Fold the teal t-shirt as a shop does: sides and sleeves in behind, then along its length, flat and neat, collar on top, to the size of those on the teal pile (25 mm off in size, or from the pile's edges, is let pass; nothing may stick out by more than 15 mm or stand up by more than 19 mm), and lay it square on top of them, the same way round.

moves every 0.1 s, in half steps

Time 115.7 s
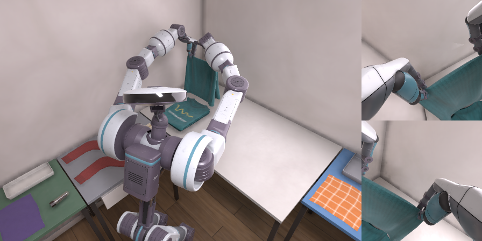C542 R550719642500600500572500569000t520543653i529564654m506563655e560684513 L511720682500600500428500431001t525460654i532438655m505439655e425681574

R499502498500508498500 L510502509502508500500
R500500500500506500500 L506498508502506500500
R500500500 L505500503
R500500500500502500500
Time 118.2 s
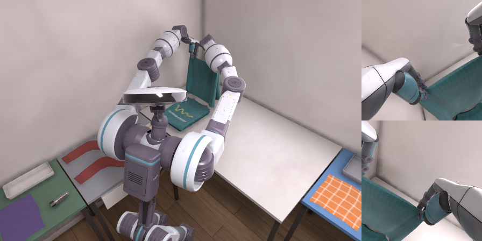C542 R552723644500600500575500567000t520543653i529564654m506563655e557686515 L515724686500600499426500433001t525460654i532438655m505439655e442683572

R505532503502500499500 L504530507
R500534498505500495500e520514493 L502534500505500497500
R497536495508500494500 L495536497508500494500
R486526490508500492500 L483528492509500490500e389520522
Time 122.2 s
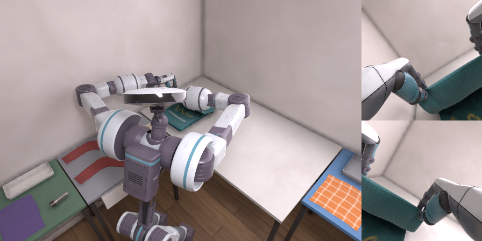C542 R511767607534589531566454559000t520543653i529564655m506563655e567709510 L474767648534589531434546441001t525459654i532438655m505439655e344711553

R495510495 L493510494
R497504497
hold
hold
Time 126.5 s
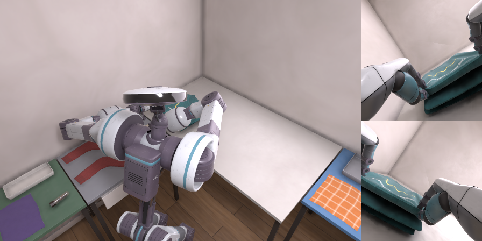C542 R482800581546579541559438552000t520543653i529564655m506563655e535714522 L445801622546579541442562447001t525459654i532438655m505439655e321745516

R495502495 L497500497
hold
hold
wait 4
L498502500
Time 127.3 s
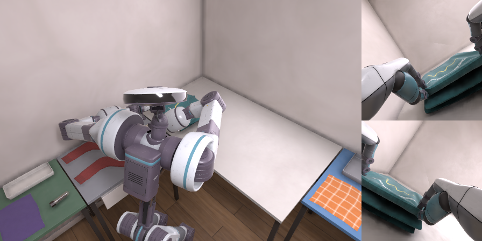C542 R482800580546579541559439553000t520543653i529564655m506563655e534713522 L444801622546579541442562447001t525459654i532438655m505439655e320745516

hold
hold
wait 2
R499502498 L498502500500500502500
R495504497500500502500 L495504497
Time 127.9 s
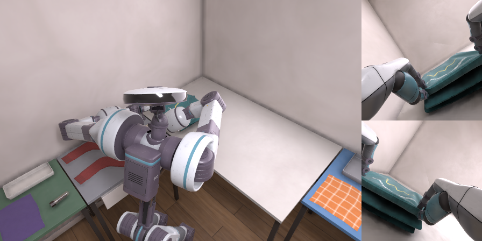C542 R481800580546579541559439553000t520543653i529564655m506563655e534714522 L444801622546579541441561447001t525459654i532438655m505439655e320744516

R493504494498500501500 L493504494500500502500
R493504494498500501500 L493504494498500501500
R493504494498500501500 L493502494497500503500
R495504495497500503500 L495504495
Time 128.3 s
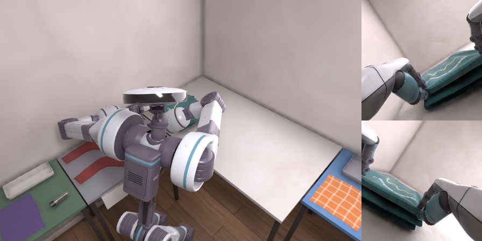C542 R480801579545580540560440554000t520543653i529564655m506563655e533715522 L442802621544580540440559446001t525459654i532438655m505439655e319742516

R497502497
R499500498 L499502498
hold
hold
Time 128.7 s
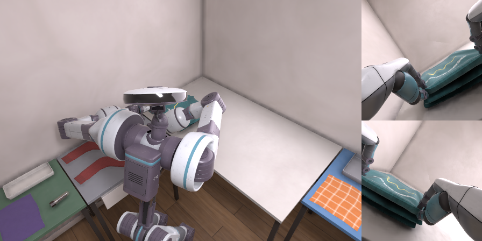C542 R479802578544581539560441554000t520543653i529564655m506563655e534715522 L442803620544581539440559446001t525459654i532438655m505439655e319742516

hold
L500500500
Rt504526491i499484493m501490495 Lt500471489i497517492m502508495
R500498500t503513496i500497498m500502498e507506498 L500498500500500502500t498485494i498501499m501496498
R500498500500500502500t502492499i501517500m500518499e512512495 L500496500497500503500t497506498i499480502m500475502
R500496500497500503500t502480500i501530501m500532502e518514492 L502494500497500503500t497518500i499474500m500472502
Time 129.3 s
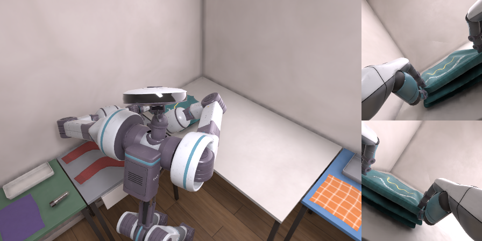C542 R479801578544581539561442554005t521544652i529569655m505569654e535716522 L442802620543581539439558446006t523457652i530431656m505429655e319740517

R500494500495500505500t501476501i500525500m501525500e520514493 L500494502497500503500t498523501i499476499m501480499
R500496500495500505500t500485501e520516493 L500496500495500505500t499514501i500485498m501489498
R500496500497500505500t500495500i500503499m500502498e520516493 L500494500495500505500i500494499
R498494500497500505500e521516491 L500490500495500505500
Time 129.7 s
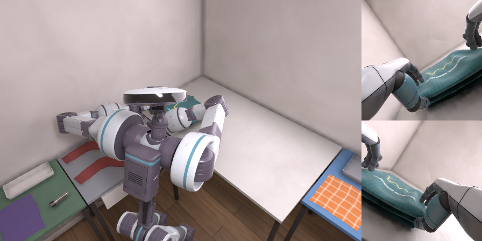C542 R479800578541584536563446556051t522522653i530594655m506593654e539719520 L442801620541584536438555444051t521478653i530407654m506407654e318734520

R499492498494500507500i500499500e523516491 L499492498494500507500t500499500
R499486498494500509500e523512489 L498484500494500509500
R497484497492498508500e525512490 L495484495491500510500
R497480497494500509500e525512490 L493478496492500508500
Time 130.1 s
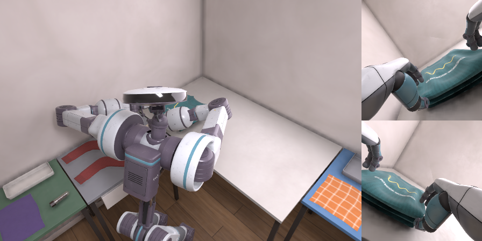C542 R479798578536588532565452559050t522522653i530593655m506593654e544722518 L442799620536588532435548442051t521477653i530407654m506406654e319723525

R499482496492500508500e526518488 L493482496492500508500
R499480496492500508500e526518486 L494480499492500508500
R503474497491500510500e528508486 L498474501491500510500
R507466498491500512500 L501466504489500512500
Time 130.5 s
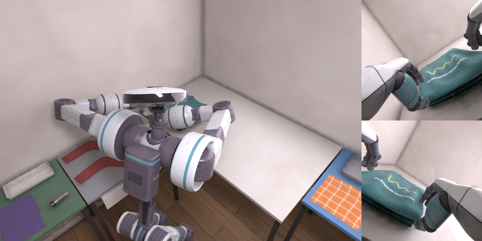C542 R478794576530592526568460561050t522522653i530593655m506593654e549725515 L440795619530591527432540439050t521477653i530407654m506406654e319714528

R512454501488500514500 L504454507486500515500
R522444503483500518500 L512442511483500518500
R529432509481500520500e555458485 L520430517481500520500
R539424516480500522500e555424487 L529422526480500522500
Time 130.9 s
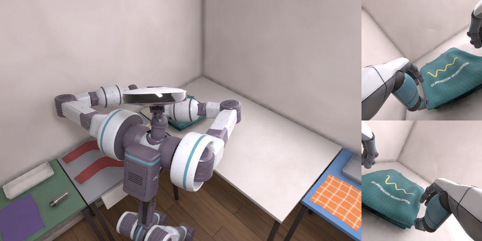C542 R482782577518597516572476565050t522522653i530593655m506593654e559720512 L442783622518597517428525435050t521477653i530407654m506406654e321711532

R544420521480500522500e556414483 L534418531480500522500
R551416525483500520500e557404477 L538414538481500520500e561516561
R557416528483500518500e554422474 L543414544483500518500
R562414532485502517500e550444471 L546416546485500517500
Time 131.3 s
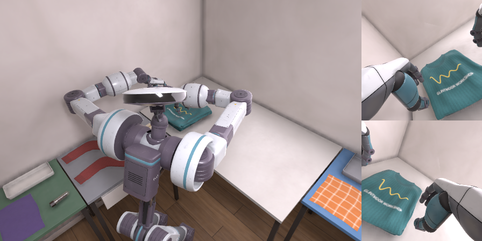C542 R491765581504600504574495567050t522522653i530593655m506593654e570702508 L449766628504600503425506434050t521477653i530407654m506406654e333714544

R564420532486502515500e547462470 L549418551486500515500
R566424533489500512500e540466471 L551424554488498514500
R567432531489500512500e535472474 L549432551491498512500
R563442528491500510500e531476477 L546442548493500511500
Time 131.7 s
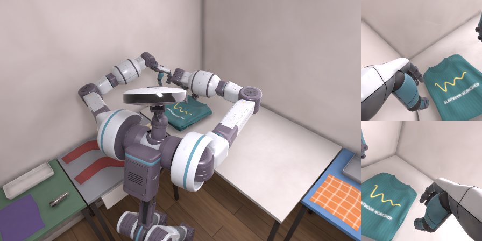C542 R505749587494600494574508566050t522522653i530593655m506593654e579694502 L458750639495600494426492434050t521477653i530407654m506406654e351712558

R558452525494500507500e526480480 L540452545494500509500
R551464517497500505500 L532464539497498505500
R543476509 L523476532499498504500
R533488498500500502500 L513488522
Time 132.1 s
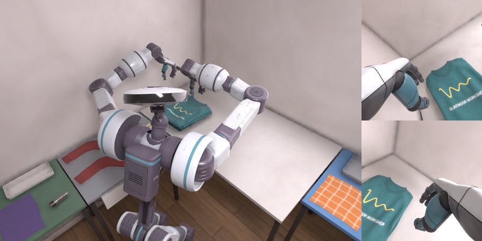C542 R515741591490599491574514566050t522522653i530593655m506593654e584692498 L465742647490599490426486434050t521477653i530407654m506406654e365710565

R524492494500500500500 L507494514
L500498508
R504500499
R500500500
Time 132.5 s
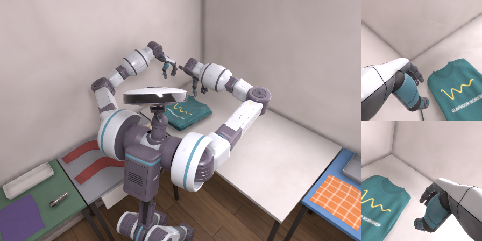C542 R519740590490599491574514566050t522522653i530593655m506593654e586691496 L466741649490599491426486434050t521477653i530407654m506406654e367710566

hold
R500502500 L502504500
R500516500e499546506 L502516500500500502500e507530504
R498534501498500501500e499600514 L500536500498500501500e515566506
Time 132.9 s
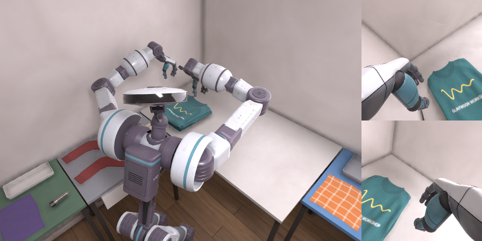C542 R519741590490599491574514566050t522522653i530593655m506593654e586694497 L466742649490599491426486434050t521477653i530407654m506406654e368711567

R498556501e495636519 L500558500e517594508
R499558504e491638518 L501560502e515598506
R500554500e488628516 L500554502e515590506
R499542498e488604514 L500542500e513576505
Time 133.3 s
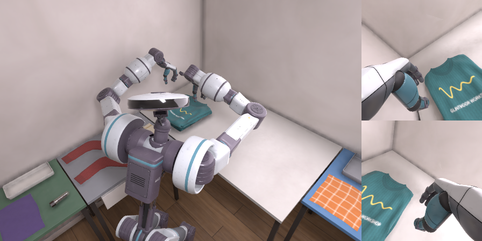C542 R519753590489599489574516566050t522522653i530593655m506593654e585722500 L466755649490599490427485434050t521477653i530407654m506406654e371731568

R497536497e488588514 L501534496e513566507
R498538500e486590513 L500536498e513566507
R500542500e487588511 L500540500e513570505
R500542502e494568509 L500542502e516570504
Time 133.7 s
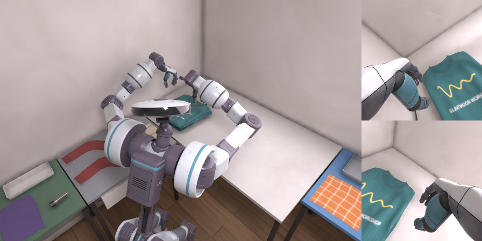C542 R519761590489599490574515566050t522522653i530593655m506593654e582741502 L466763648490599490427486434050t521477653i530407654m506406654e373746569

R500538500500500498500e500546506 L500538500e516566504
R500528500e504532507 L502530499502502500500e517562504
R499520498e504526507 L500518498e519556507
R500506500502500500500 Le517536504
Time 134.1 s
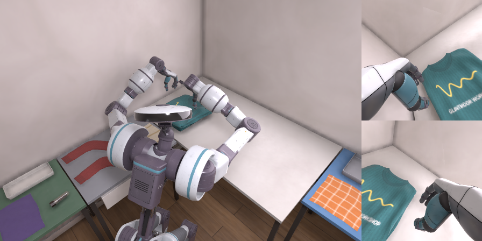C542 R519768590490599490574514566050t522522653i530593655m506593654e583750504 L466769649490599491426486434050t521477653i530407654m506406654e376759569

L500498500
R500496500
hold
hold
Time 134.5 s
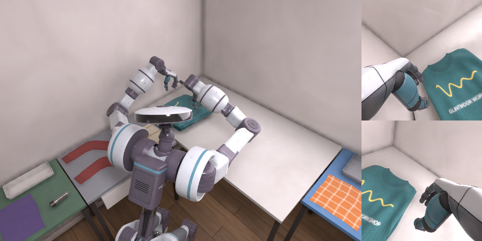C542 R519767590489599491574514566050t522522653i530593655m506593654e583750504 L466768648490599491426486434050t521477653i530407654m506406654e377761570

R504502499498496500500t500498500i500503500m500503500e509490496 L502504499t500501500i500499500
R509502496499494498500e519480490 L507502498
R516500492500490498500e527474484 L512500493
R521500489502486499500e532474477 L515496489500502500500
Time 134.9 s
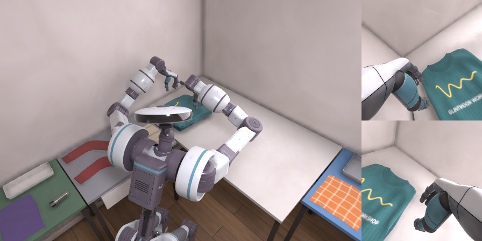C542 R520768589491599490571513569055t522521653i530596655m506596654e586746502 L467769648490599491426486434051t521478653i530406654m506406654e378761570

R528498486502484500500t500499500e543470467 L519498488
R531498485502480500500e546464462 L524498487500504500500
R535498482502476499500e550476455 L529498484
R538498479502472499500e547492452 L531498483500504502500
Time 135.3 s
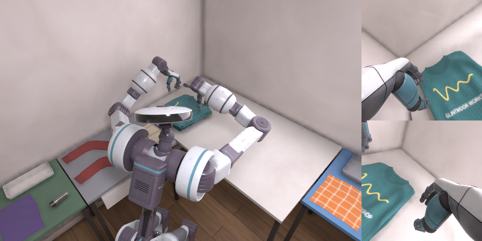C542 R527767586494599491560511579055t522520653i530596655m506596654e595740495 L472768645490599491425486436052t521478653i530406654m506406654e380761571

R541500477502470500500e543504451 L531498483500504502500
R542498480502470500500e544504447 L531496483498504500500
R540500479502470499500 L531498483498504500500
R538498481504472499500 L531498483500504502500
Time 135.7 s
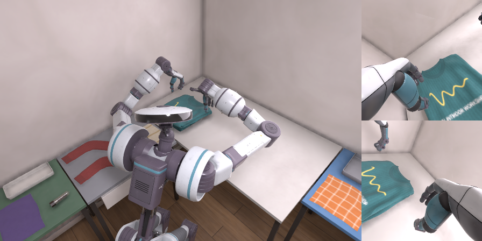C542 R535767582497600491542509590055t522520653i530596655m506596654e605740484 L479767641489599490423485438052t521478653i530406654m506406654e384762572

R536498480504472499500 L532500485500504502500
R535500482504470501500 L532500485
R535500484504470501500e529520449 L532498485498504500500
R535500484504470501500e524524452 L532498485
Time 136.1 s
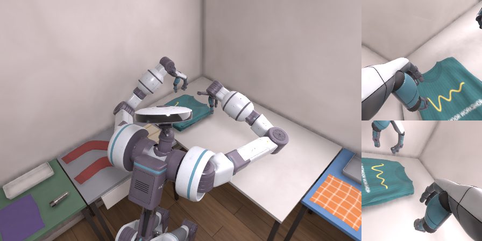C542 R543767578499600494521506598055t522520653i530596655m506596654e612743473 L485767638488599490421484440052t521478653i530406654m506406654e389762573

R533500483504470499500 L532498485500504502500
R533500483504470501500 L532500485500506502500
R531500485504470501500 L532500485
R530500487504470501500 L530500487498504501500
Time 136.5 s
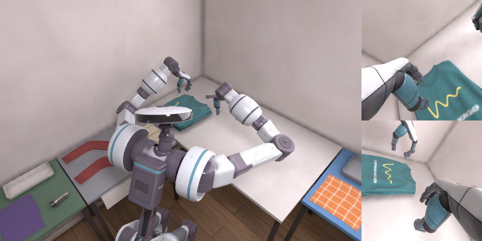C542 R549766575501600498499502600055t522520653i530596655m506596654e616746463 L492767635487599490420483443052t521478653i530406654m506406654e394762574

R528502488504470501500 L532500487500504502500
R526500488504470501500 L532500487500504502500
R525500490503470503500 L532500487500504500500
R525500492503470503500 L532500489498504500500
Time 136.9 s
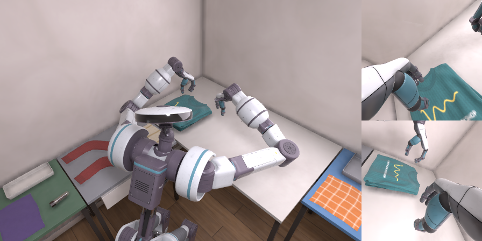C542 R555766572500600501477499597055t522520653i530596655m506596654e620747456 L499767632485598490418482445052t521478653i530406654m506406654e399762575

R522502493503470503500 L533502490498504501500
R520500493505470503500 L533502490500504502500
R520502495505470503500e507502479 L533500490500504502500
R517500496503468503500 L532502489500504502500
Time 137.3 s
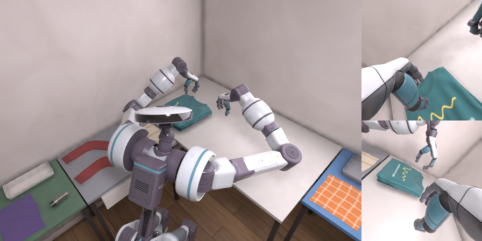C542 R559766571498600504458495591055t522520653i530596655m506596654e621749451 L505767630484598490417481448052t521478653i530406654m506406654e405761576

R515500498503468503500 L532500489500504502500
R515502498503470503500 L533502492500506502500
R517504496503470505500 L533502492
R517502496503468505500 L533502492498504501500
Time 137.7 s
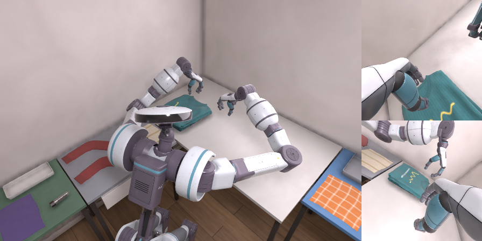C542 R562766570495600507437491577055t522520653i530596655m506596654e621751450 L512767628482598490415479451052t521478653i530406654m506406654e411761577

R517502498503468505500 L533502490498504501500
R515504499503468505500 L535504492500506502500
R515504499503468505500 L535504492500506502500
R513504499503468505500 L535502492500504502500
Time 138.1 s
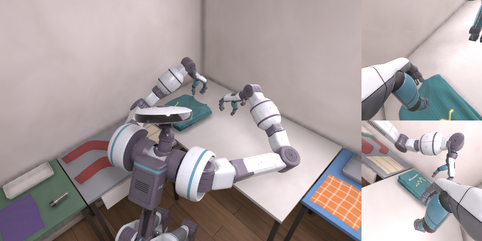C542 R565767570489599508421486559055t522520653i530596655m506596654e620754452 L519768626480597489414477454052t521478653i530406654m506406654e418760577

R515504498503468505500 L532502494500504502500
R513504499501468504500 L535504492500504502500
R513506499500468506500e489500528 L534504494500504502500
R512506501500468506500 L534504494500504502500
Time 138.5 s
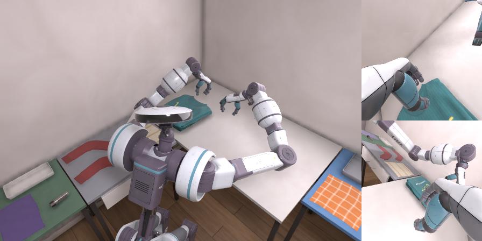C542 R568768569483598507410482539056t522520653i530596655m506596654e617756456 L527768625478597489413476457052t521478653i530406654m506406654e425759577

R512504501500468506500 L534504496500504502500
R510506500500468506500 L534504494500504502500
R512506501499468506500e487486536 L534504494500506502500
R510506500499468506500 L534504496500506502500e529488499
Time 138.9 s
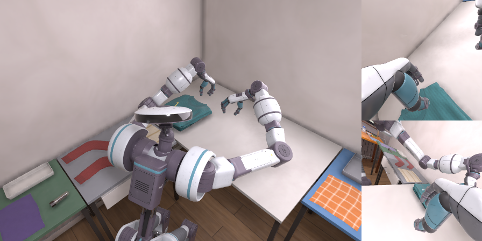C542 R570769569477597504404476516056t522520653i530596655m506596654e614756463 L534769624476597489412474460052t521478653i530406654m506406654e432757577

R510504502499468506500 L534506496499504504500e531484499
R507506504499466506500 L534506496499504504500
R507506504499466506500 L536506495500504502500
R507506504499468506500 L536506497500504502500
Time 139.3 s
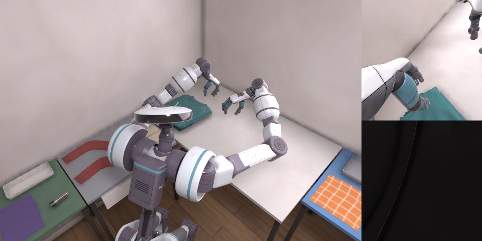C542 R572770570471596498405471493056t522520653i530596655m506596654e610754472 L541770623474596489411471463052t521478653i530406654m506406654e439754576

R505506503497470503500 L532504498500504502500
R503506503497472503500e480476540 L527502498500504502500
R503506503497478503500 L521504499500504502500
R503502503498482501500e488474524 L519504499
